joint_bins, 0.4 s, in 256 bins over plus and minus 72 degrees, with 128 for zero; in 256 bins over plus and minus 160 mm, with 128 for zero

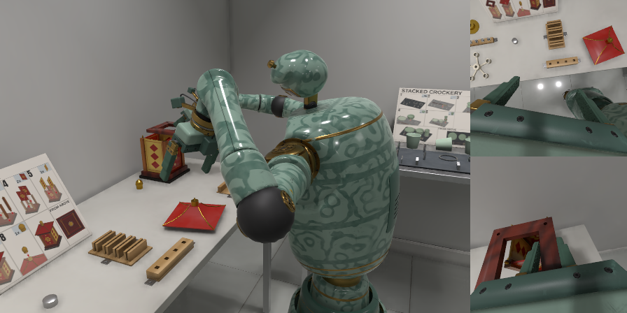R joints 102 43 -80 77 -145 64 26, 778 -299 234, 82 0 -57, 0 -100 0, 32. L joints 89 105 -21 139 -106 127 -23, 307 374 328, 43 0 -90, -32 -93 -16, 110. Torso joints 216. Base. Camera -149 1058 649, 41 -85 -33, -90 -43 -2

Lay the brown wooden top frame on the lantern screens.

127 111 131 94 139 116 112 0 128 128 128 128 128 128 128 255 128 128 128 128
